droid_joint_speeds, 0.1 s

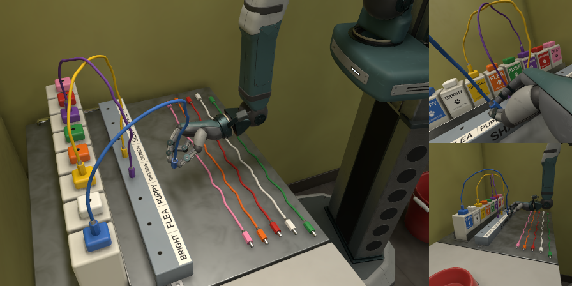R joints -15 66 115 -78 66, 613 191 122, 55 72 -42, 83 -52 19, 2, tips 16 35 123, 17 59 124, 7 45 63. Torso joints 742. Base. Camera 636 862 726, -13 -76 -64, -99 16 1

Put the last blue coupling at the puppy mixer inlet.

[-0.03, 0.37, -0.83, 0.23, 0.59, 1.00, 0.000, 0.000, 0.000, 0.000, 0.000, 0.000, 0.000, 0.000, 0.000, -0.001, 0.000, 0.000, 0.00]
